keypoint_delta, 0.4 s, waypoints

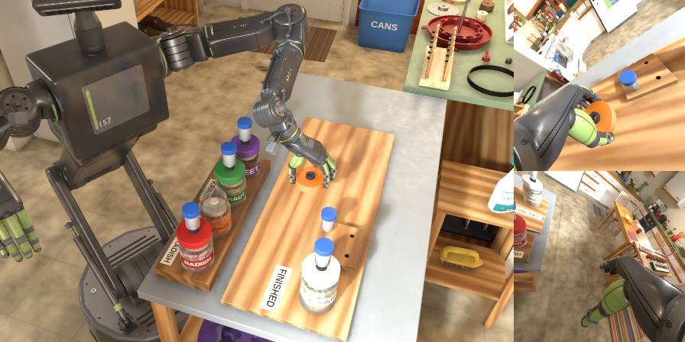R -445 710 610, 0 100 0, 65 0 -76, 96, tips 15 -12 123, 21 106 124, 4 106 125, -13 107 122, -28 104 102. L 131 887 926, 0 100 -1, -99 0 14, 70, tips 17 -8 125, 21 -91 127, 3 -94 125, -13 -91 121, -28 -90 109. Base. Camera 991, 0 68 74, 100 0 0

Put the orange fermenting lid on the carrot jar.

R500501499 L419446465512500492489501512t496493500i500498500m501507500r501502500l500500500 B500500499
